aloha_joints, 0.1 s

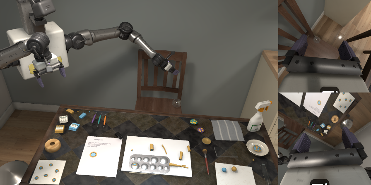R joints 115 20 -81 66 105 -106 -132, 591 -102 1287, 11 12 -99, 6 -99 -11, 94. L joints 14 91 -42 77 -143 52 94, 368 850 902, 17 77 -62, 97 -25 -4, 94. Torso joints 380. Base. Camera 1600 -345 1946, -65 46 -60, 57 82 2
[0.238, 1.595, -0.728, 1.345, -2.496, 0.914, 1.642, 1.00, 2.003, 0.346, -1.416, 1.152, 1.835, -1.842, -2.305, 1.00, 0.380, 0.000, 0.000, 0.000]

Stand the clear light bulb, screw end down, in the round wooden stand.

[0.248, 1.566, -0.716, 1.210, -2.447, 0.914, 1.630, 1.00, 2.003, 0.345, -1.417, 1.152, 1.835, -1.842, -2.306, 1.00, 0.380, 0.000, 0.000, 0.001]
